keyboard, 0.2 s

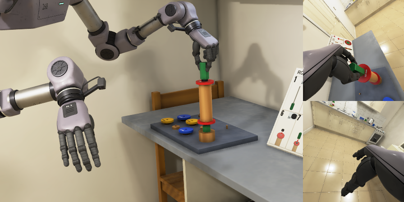R -163 395 1109, 23 97 -7, 7 -9 -99, 96, tips 15 -12 123, 26 105 124, 5 106 125, -16 106 122, -40 102 103. L 171 328 1798, 0 100 2, -69 -1 73, 14, tips 15 -25 124, 22 -63 125, 5 -44 65, -12 -41 58, -27 -38 53. Base. Camera 623, -2 24 97, 100 7 0

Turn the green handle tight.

L> s1 e23 x13 middle 0 0 -1
